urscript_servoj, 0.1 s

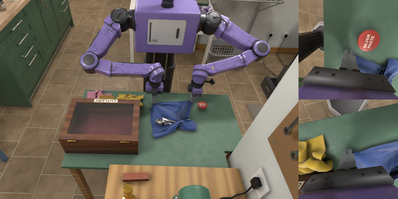R joints 62 35 85 125 -93 -106 127, 321 -54 24, 9 -1 -100, 1 100 0, 2. L joints 60 63 86 136 -93 -95 15, 307 181 25, 0 0 -100, 100 -1 0, 2. Torso joints 833. Base. Camera 1150 -117 931, -68 3 -73, 0 100 4
servoj([1.0820, 0.6046, 1.4817, 2.1899, -1.6151, -1.8455, 2.2131]) # right
rq_move(250) # right
servoj([1.0510, 1.1052, 1.5097, 2.3798, -1.6211, -1.6650, 0.2582]) # left
rq_move(251) # left
set_torso([0.833])
set_base([0.000, 0.000, 0.0000])

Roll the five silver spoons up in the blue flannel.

rq_move(255) # right
servoj([1.0502, 1.1129, 1.5074, 2.3912, -1.6241, -1.6661, 0.2627]) # left
rq_move(199) # left
set_base([0.000, 0.000, 0.0006])
